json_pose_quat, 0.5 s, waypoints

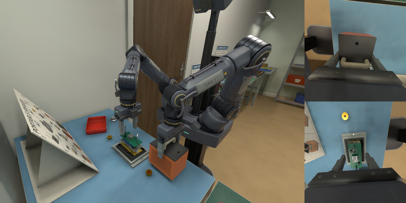R 529 -51 120, 0 0 -100, -100 0 0, 62. L 482 148 108, 0 0 -100, 100 -1 0, 89. Base. Camera 859 395 499, -67 -63 -40, -70 71 6
{"right": {"position": [0.529, -0.051, 0.120], "rotation": [0.001, 0.706, -0.708, 0.001], "gripper": 0.062}, "left": {"position": [0.482, 0.148, 0.108], "rotation": [0.001, -0.711, -0.703, -0.002], "gripper": 0.089}, "base": [0.000, 0.000, 0.000]}

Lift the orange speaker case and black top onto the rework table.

{"right": {"position": [0.529, -0.040, 0.118], "rotation": [0.001, 0.708, -0.707, 0.001]}, "left": {"position": [0.482, 0.148, 0.084], "rotation": [0.000, -0.710, -0.705, -0.002], "gripper": 0.110}}
